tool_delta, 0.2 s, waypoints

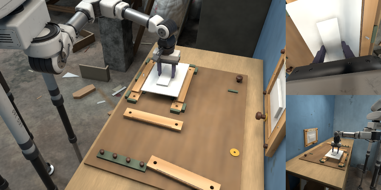R 96 675 873, 5 100 -1, -94 5 34, 51. Base. Camera 1594, -1 68 74, 100 2 0

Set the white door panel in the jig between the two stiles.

R495511515500500500488 B500499500
